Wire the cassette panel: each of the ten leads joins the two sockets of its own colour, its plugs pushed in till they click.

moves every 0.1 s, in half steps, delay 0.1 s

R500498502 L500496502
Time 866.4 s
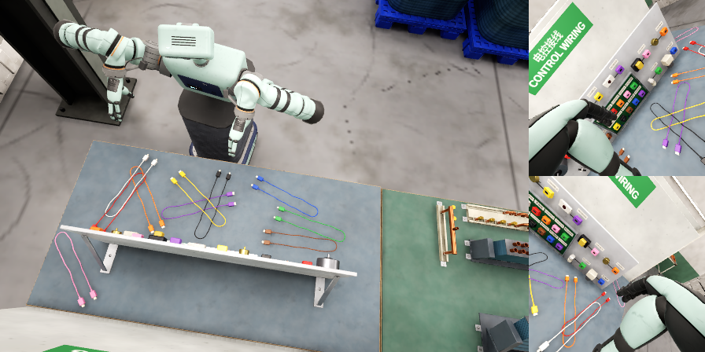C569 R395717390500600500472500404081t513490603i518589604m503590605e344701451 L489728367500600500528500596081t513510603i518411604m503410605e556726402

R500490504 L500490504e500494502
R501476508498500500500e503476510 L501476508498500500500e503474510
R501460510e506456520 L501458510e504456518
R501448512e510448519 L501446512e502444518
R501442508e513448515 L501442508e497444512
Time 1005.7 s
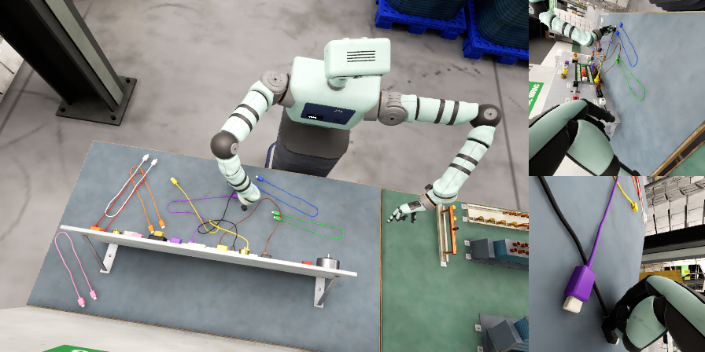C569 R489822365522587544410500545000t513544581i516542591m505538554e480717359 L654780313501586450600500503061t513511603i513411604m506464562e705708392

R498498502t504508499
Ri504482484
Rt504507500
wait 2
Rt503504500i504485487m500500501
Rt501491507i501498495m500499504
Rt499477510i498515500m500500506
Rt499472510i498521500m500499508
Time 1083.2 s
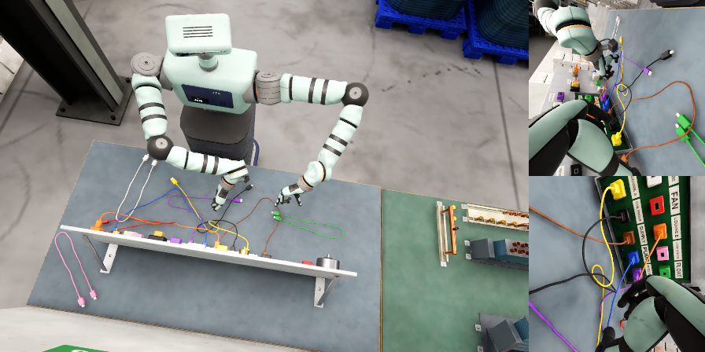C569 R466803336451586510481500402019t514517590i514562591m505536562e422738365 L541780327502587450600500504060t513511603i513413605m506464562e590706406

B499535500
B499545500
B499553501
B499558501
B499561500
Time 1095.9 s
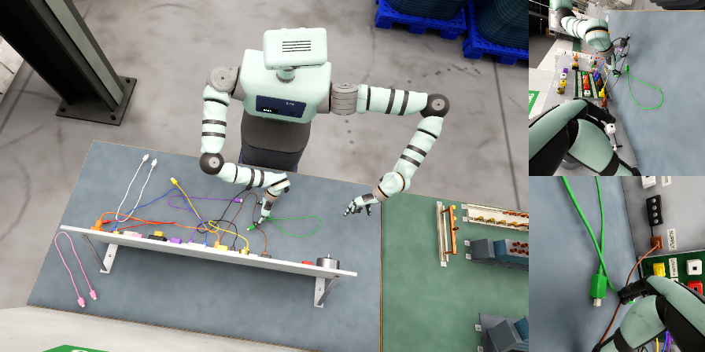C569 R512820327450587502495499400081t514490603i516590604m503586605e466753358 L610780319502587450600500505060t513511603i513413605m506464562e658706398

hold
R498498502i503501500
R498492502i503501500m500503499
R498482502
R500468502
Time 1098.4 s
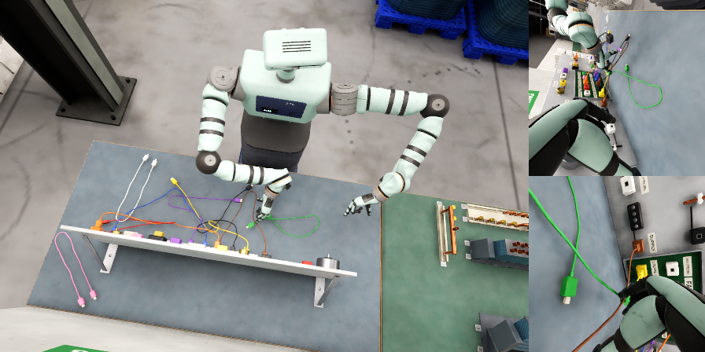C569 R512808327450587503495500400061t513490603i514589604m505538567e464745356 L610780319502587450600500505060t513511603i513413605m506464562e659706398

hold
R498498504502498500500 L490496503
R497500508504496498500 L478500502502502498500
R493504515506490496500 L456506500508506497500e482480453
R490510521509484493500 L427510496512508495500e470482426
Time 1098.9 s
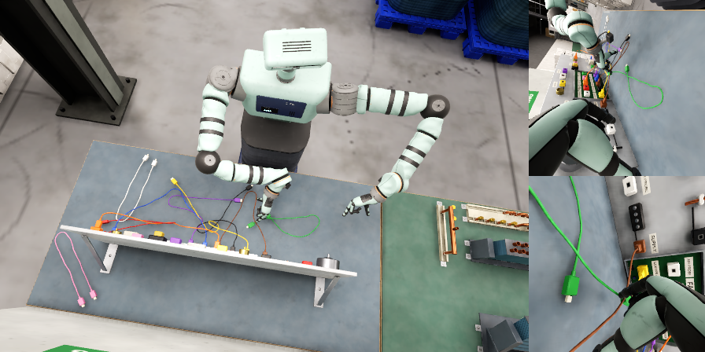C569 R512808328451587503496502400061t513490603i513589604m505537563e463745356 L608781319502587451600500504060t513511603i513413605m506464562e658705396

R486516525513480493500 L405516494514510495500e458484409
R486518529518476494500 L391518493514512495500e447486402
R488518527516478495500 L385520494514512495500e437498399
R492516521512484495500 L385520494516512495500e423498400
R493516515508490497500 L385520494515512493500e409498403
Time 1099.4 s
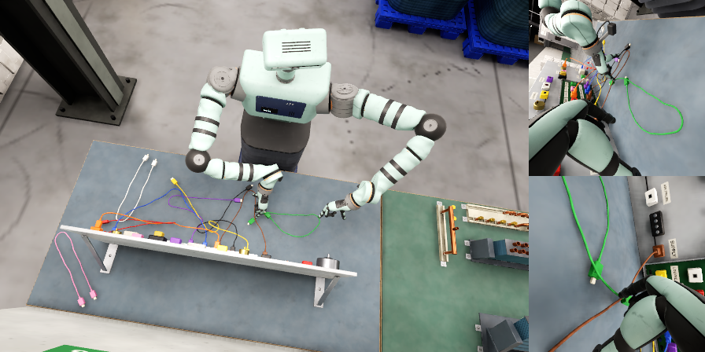C569 R509814334455589505517515403061t513490603i513589604m505537563e452749359 L579787317503593464600494493060t513511603i513413605m506464562e641700366

R497516508 L385520494513514493500e402504412
R498512504 L385520494513514493500
R498506504 L385520494515512493500
R498502504 L387522492513512491500
L387522492513512491500
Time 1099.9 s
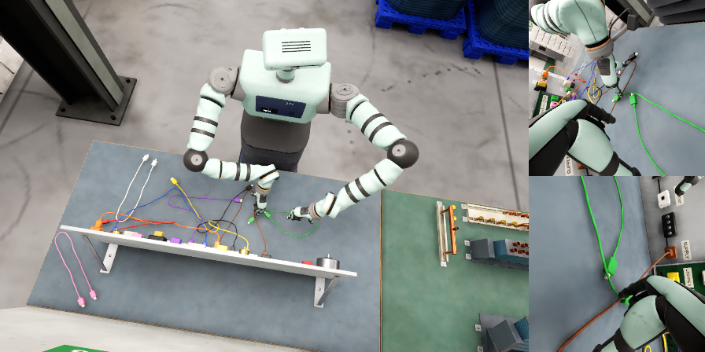C569 R508817336455589506520517404061t513490603i513589604m505537563e451751360 L551794315506597477597489480060t513511603i513413605m506464562e618702348

L393524493513512491500
L403526494513512491500
Ri499499500 L419530497511512491500
L442532499509512493500
L464528499508508495500
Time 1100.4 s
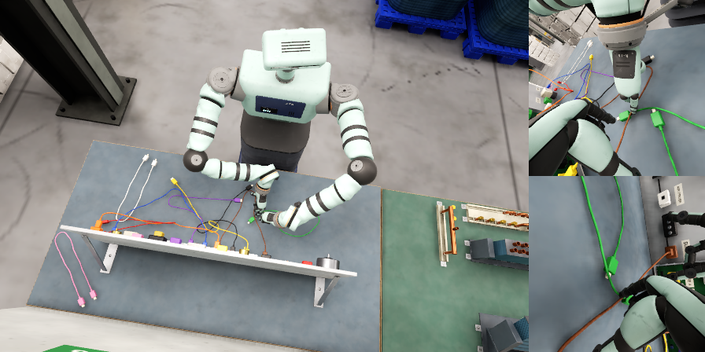C569 R508818336456589506520517404061t513490603i513590604m505537563e451751360 L523802313513599489593484467060t513511603i513413605m506464562e589714339

L482520502506506496500
L492510503
Ri501499501
hold
hold
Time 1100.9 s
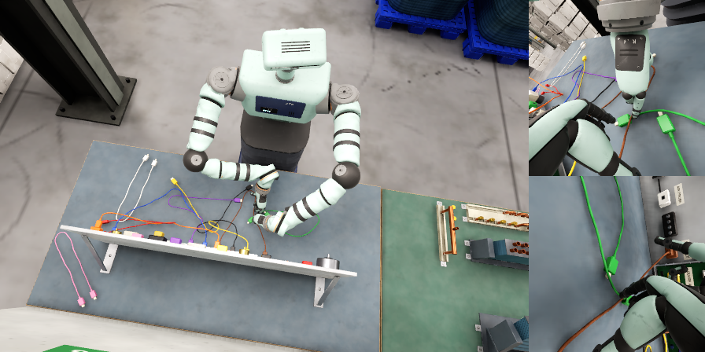C569 R508818336456589506520517404061t513490603i512590603m505537563e451751360 L517808313516598493591483462060t513511603i513413605m506464562e581721338

hold
Ri501498500
hold
R502498502 L502498500
L504498500
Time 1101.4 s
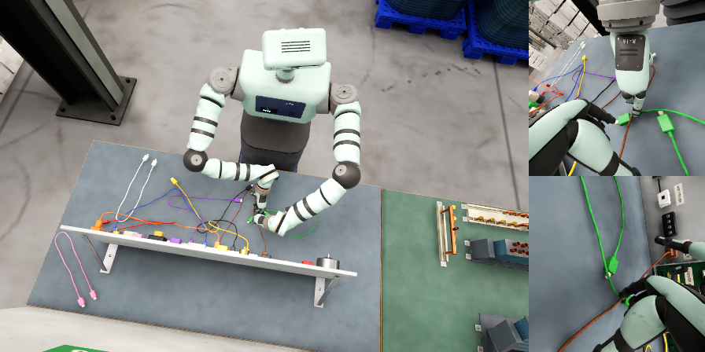C569 R508818336456589506520517404060t513490603i513588604m505537563e451751360 L518808313516598493591483462060t513511603i513413605m506464562e581720338

hold
Ri500498501
Ri500496501
Ri500495502
Ri500494502
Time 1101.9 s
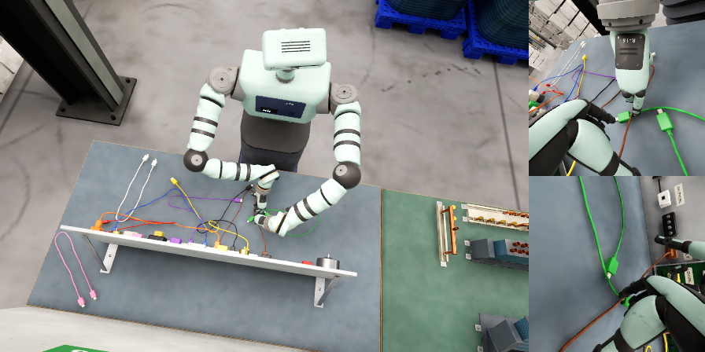C569 R508818336456589506520517404060t513490603i513587604m505537563e452751360 L518808312516598493591483462060t513511603i513413605m506464562e582721338

Ri500495501
Ri500495501
hold
Ri500498501
hold
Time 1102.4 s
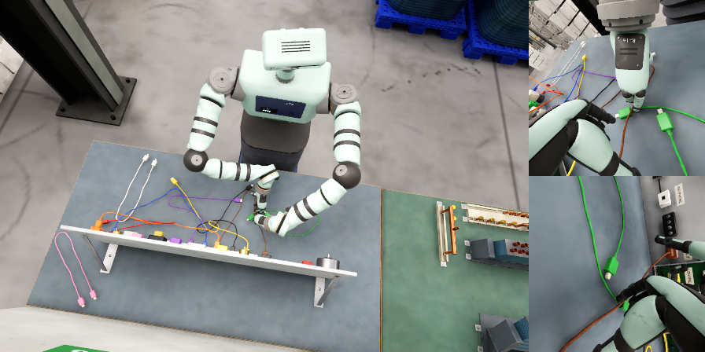C569 R508818336456589506520517404056t513490603i513581606m505537563e452751360 L518808312516598493591483462060t513511603i513413605m506464562e582721338

hold
hold
hold
Ri500501499 L495508506500504500500
L491520513500510500500
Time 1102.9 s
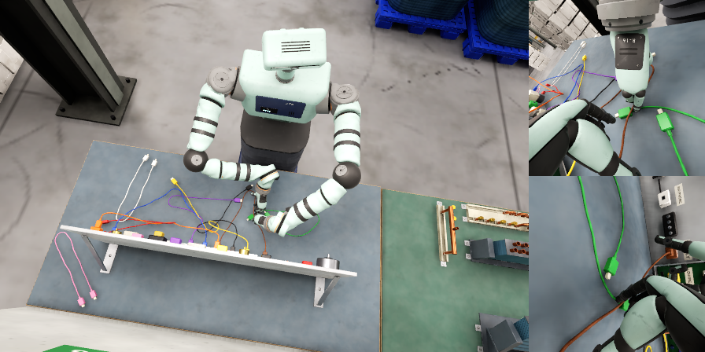C569 R508818336456589506520517404056t513490603i513580606m505537563e452751360 L518808312516598493591483462060t513511603i513413605m506464562e582721338

Ri500502499 L489526515500512500500
Ri500505499 L489528513500510500500
Ri500507499 L495522506500506500500
Ri500508498 L498516504
L500512504
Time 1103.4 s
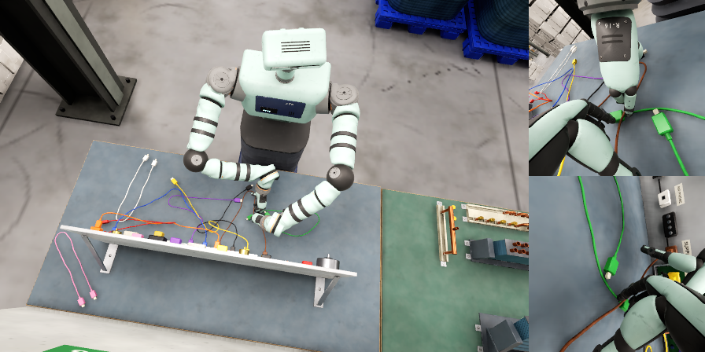C569 R508818336456589506520517404058t513490603i513585605m505537563e452751360 L515815315516598492587483454060t513511603i513413605m506464562e578727339

Ri500505498 L502512504
R502496500i501506498 Li501497499
R504494500i501507497 Li502496499
R504490498
R504488500i501505498 Li503496499
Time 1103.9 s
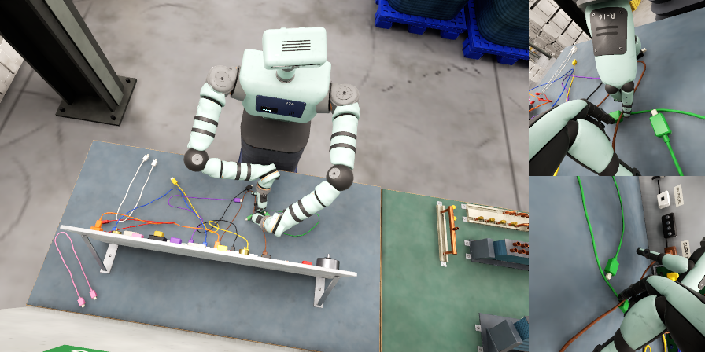C569 R509817336456589506520517404060t513490603i512588604m505537563e452751360 L515816315514599493587484454060t513511603i511413604m506464562e578729339

R504486502i500501500
R504484502
R508482503 L502506502i502504502
R510480505i500499500 Li501505502
R508480505 Li501507503
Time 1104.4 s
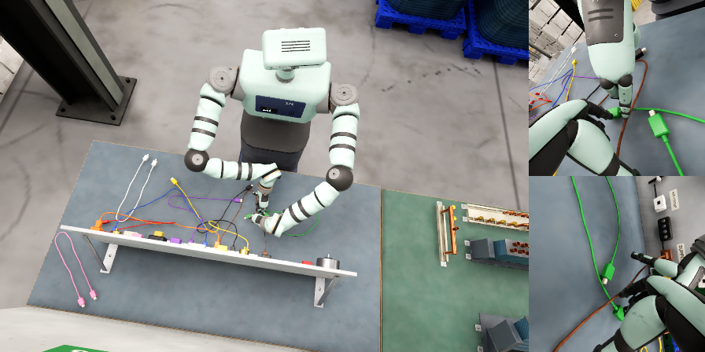C569 R510814336456589506520517404061t513490603i513590604m505537563e453749359 L515817315514599493587485454063t513511603i513406602m506464562e578729339

R506484503 Li501508503
Li501509504
Li501510504
R500496502 Li500511504
Li500512504
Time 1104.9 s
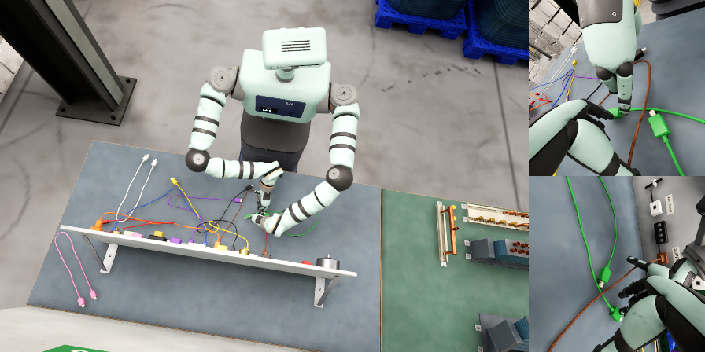C569 R512811337456589506520517404060t513490603i513589604m505537563e454748358 L515817315513599493587485454063t513511603i514407602m506464562e578729339

hold
Li501512504
Li501513504
hold
Li500514504
hold
Li500515504
hold
Li501514504
hold
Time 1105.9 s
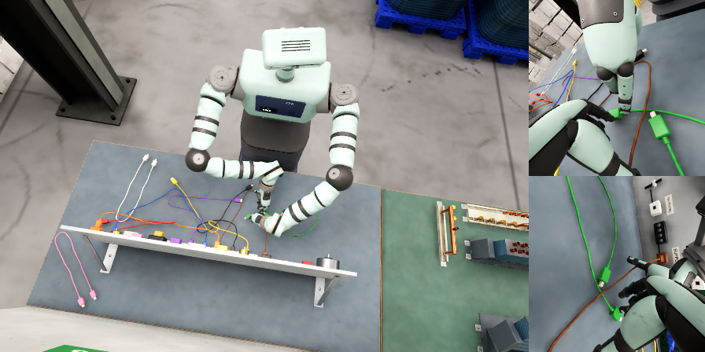C569 R512811337456589506520517404060t513490603i513589604m505537563e454747358 L515816315513599493587485454061t513511603i513410603m506464562e578729339

R500498500
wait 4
Li501510503
hold
hold
Li501509503
hold
Li501508502
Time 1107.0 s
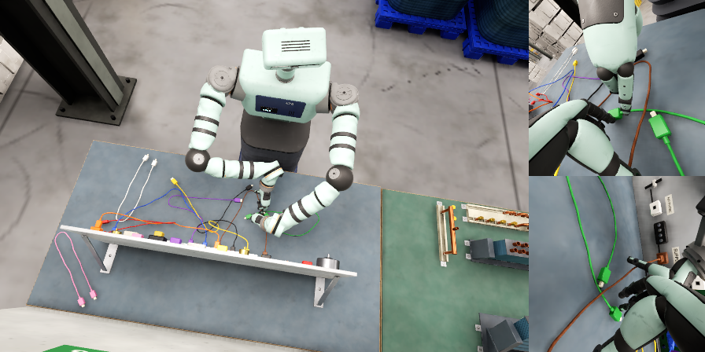C569 R512811337456589506520517404060t513490603i513589604m505537563e454748358 L515816315513599493587485454060t513511603i513413604m506464562e578729339

hold
Li501507502
Li502504501
Li501494499
Li500489497
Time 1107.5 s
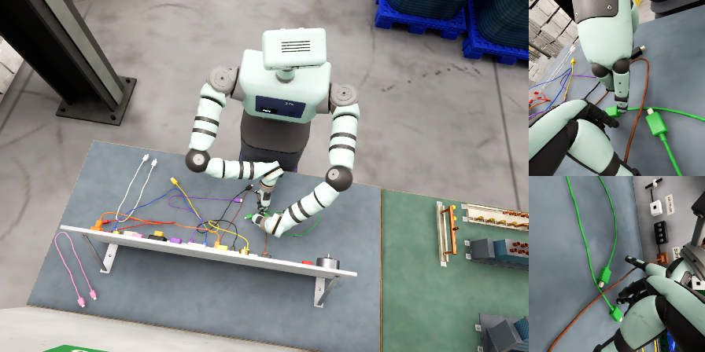C569 R512811336456589507520517404060t513490603i513589604m505537563e454748358 L516818315514599493587484454055t513511603i514423607m506464562e578730339

Li499489497
hold
hold
hold
hold
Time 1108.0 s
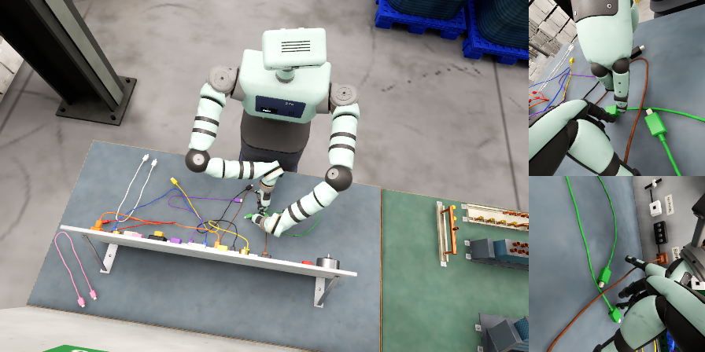C569 R512811336456589506520517404060t513490603i513589604m505537563e454747358 L516818315515598492587483454060t513511603i513412604m506464562e578729339

hold
Rt500504501i499492500 L500494502
Rt500508501i499484492 L502490502
Rt500511496i500483487 L504484500
Rt500513490i501489488 L506478497
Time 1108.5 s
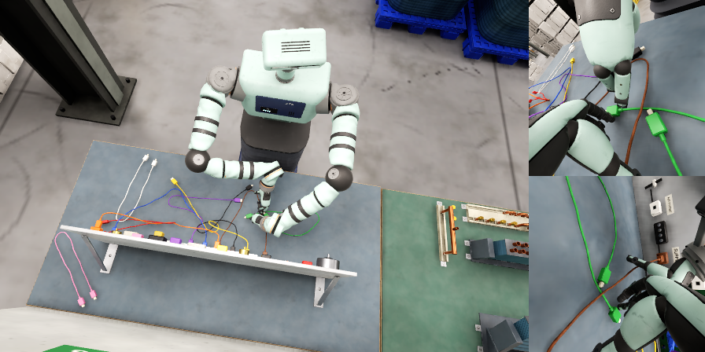C569 R512811336456589506520517404048t513495604i512575600m505537563e454747358 L516817314515598492587483454061t513511603i513411604m506464562e578728339

Rt500512487i501491494 L512466495
Rt500510490i500497499 L520456494
R500498500500498500500t501511494i501495500 L525450492498500500500
R500498498500496500500t500501500i500497499 L531446491494498503500
R495498492496492500500t501508499i502487497m501500498 L542448498489494509500
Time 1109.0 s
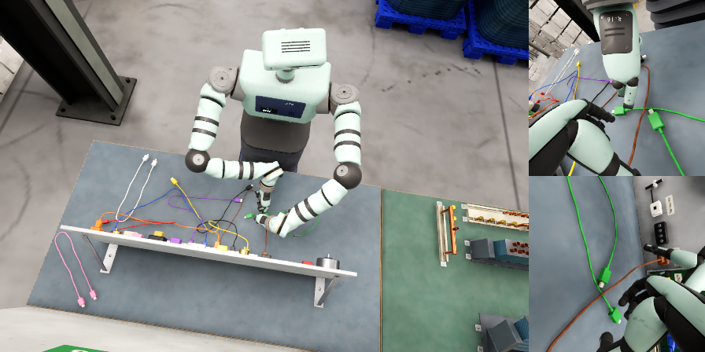C569 R512811336456589506521517404024t513514591i514564592m505537563e454748358 L520806312515598491587482454061t513511603i513411604m506464562e583721338

R491498487492488503500t500503499i500498500m501500500 L555454505479490514500
R488498479490482503500t501508497i501494499m500500499 L565458512469486519500
R485498471488478501500t500501499i499505501m500500501 L570462520464482521500
R483500467486476501500t500499500 L570464524460482524500
R481500467486476501500e472492506 L567464528460484524500
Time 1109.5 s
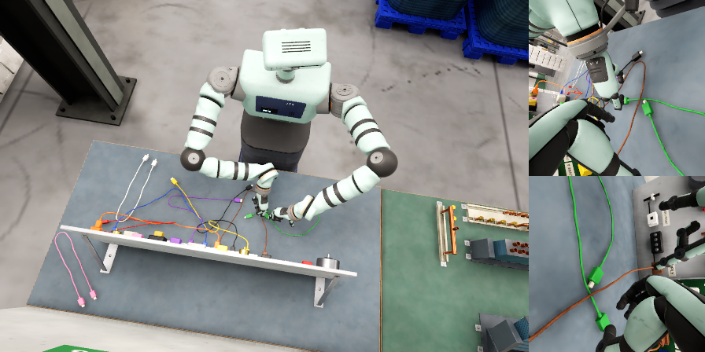C569 R509811329454589491536510407016t514519590i514559591m505537562e449748360 L537795313502594465595487471061t513511603i513411604m506464562e604703343

R482500471486478499500e472488506 L565462529460484522500e511424539
R484500475488480499500 L568464522458482520500e561478533
R490500481492484499500 L570470516457480514500e589514529
R495498488496490500500 L561474515463482511500e589526529
R498496496498496500500 L543480512473488508500e564526523
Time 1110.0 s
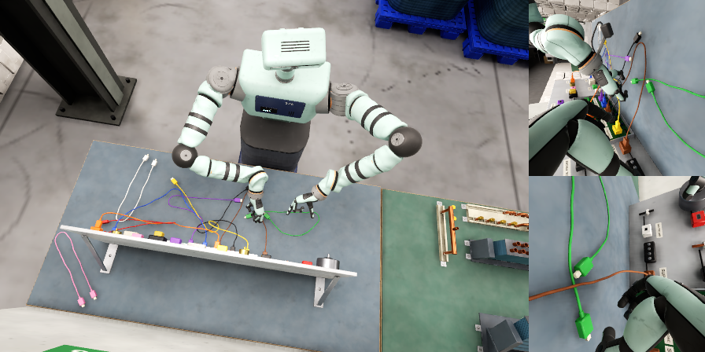C569 R505812321458587474553500415019t514517590i514562591m505537562e443746362 L555785319495573431599497490061t513511603i513411604m506464562e617689354

R498498500 L525488508482494506500e537520513
L508492503e514510505
Le504504500
hold
hold
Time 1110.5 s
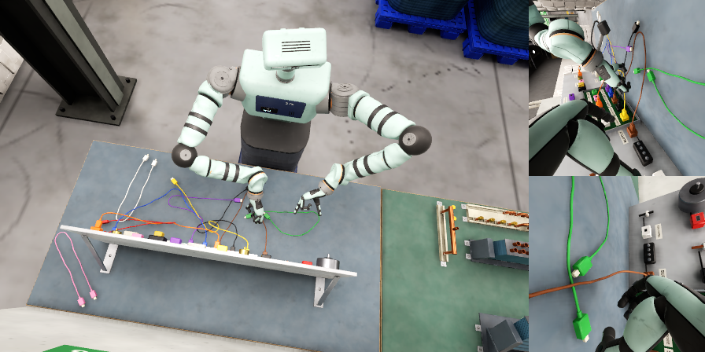C569 R505812321458587474553500415019t514517590i514562591m505537562e442745362 L561783320496565424600500495061t513511603i513411604m506464562e628693358

hold
hold
hold
L496498504
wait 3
R497510506498512500500t500501500
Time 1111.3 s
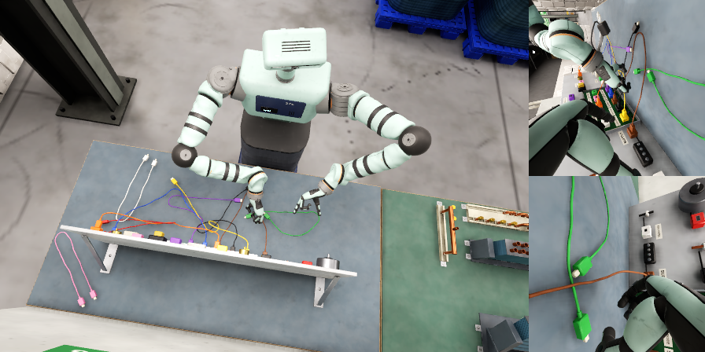C569 R505812321458587474553500415019t514517590i514562591m505537562e442745362 L560783320496565424600500495061t513511603i513411604m506464562e627693358

R493524511498524500500t501506499i501494499m500500499
R491536513500528500500t500502500i500498500m499500500
R493542513500526500500t500504499i500496499m500500499
R497534508500516500500t501512496i502489496m500500498
R498522504t500499500i500499500m500500501
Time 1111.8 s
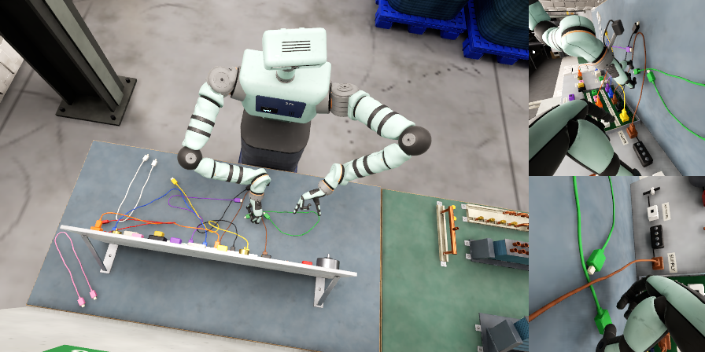C569 R503820323453587482536500407014t514521590i514559591m505537562e446754363 L560783320496565424600500495061t513511603i513411604m506464562e627693358

R498510502i499503502m500500501 L498496502
R498502502t500494503i499506503
Rt500497502
Rt500501501i500499502
Rt501504500i501496500
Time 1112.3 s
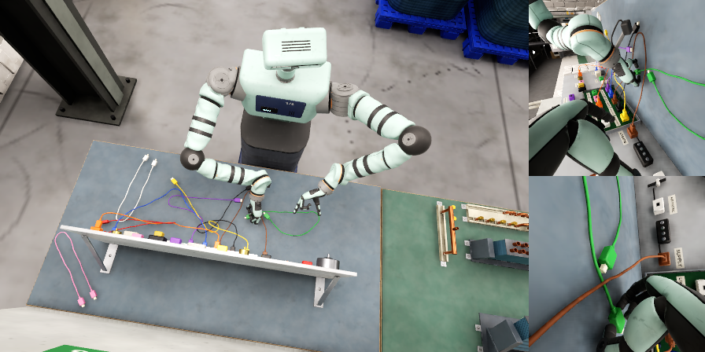C569 R503823323453587483534500406014t514521590i514558591m505537562e447756364 L560783320496565424600500495061t513511603i513411604m506464562e627693358

Ri501495500
Rt501504500i501495500
Ri500495500
Rt500502500
Rt500502499i500497499
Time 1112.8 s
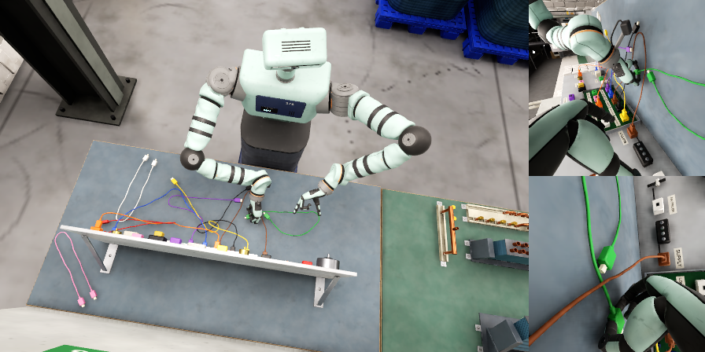C569 R503823323453587483534500406007t514525591i515553591m505537562e447756364 L560783320496565424600500495061t513511603i513411604m506464562e627693358

Rt501510495i502489494m500500498
Rt503518490i504483489m500500497
Rt503519489i504481488
Rt503521488i505480487m500500497
hold
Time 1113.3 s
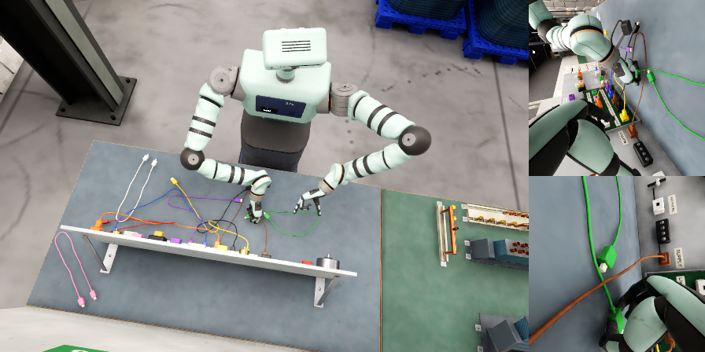C569 R503823323453587483534500406006t515526590i515552591m505537559e447756364 L560783320496565424600500495061t513511603i513411604m506464562e627693358

Rm500500497
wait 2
R498492502i505479486m500500498 L486498495498500500500e493510491
R498482502 L469496487496500500500e487518483
R492460501500494500500t501519489i504481488m500500498e483472493 L446496475494500501500e473526470
R484438497500488500500t500515492i503484491m500500498e469450495 L425496464492500501500e460536459
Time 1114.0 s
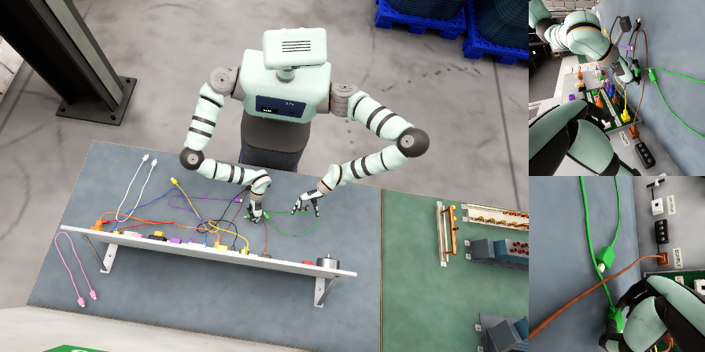C569 R503821323453587483534500406006t516526591i515552592m505537555e446755363 L557783318496564423600500495061t513511603i513411604m506464562e626695356

R472420496500476500500t500511494i503488493m500500498e446432503 L408494462490500501500e446540454
R457408494500464500500m500501498e425416516 L399494465490500501500
R445402491500456500500t501513493i501486491e411406534 L390494479490500501500
R435406488500452500500t502515492i500484490e404404554 L385494496490500501500
R420428483500450500500t502517490i500482488e406416572 L384496508488500501500
